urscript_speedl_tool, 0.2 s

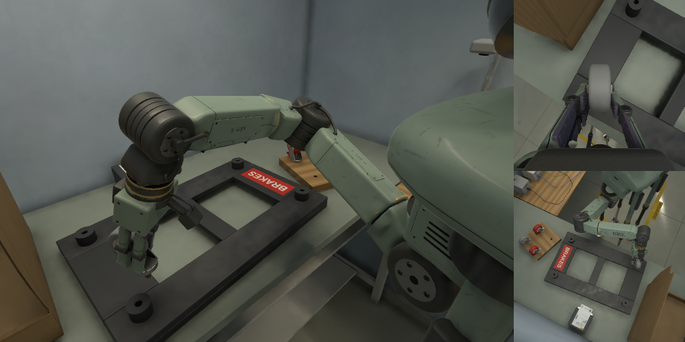R -206 357 352, -33 94 8, 26 0 97, 33. Base. Camera 511, -1 50 87, 100 1 0

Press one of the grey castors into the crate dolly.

speedl(in_tool([-0.005, -0.100, 0.028, 0.00, 0.00, 0.00]), a=5)
rq_move(255)
set_base([0.000, 0.000, 0.00])
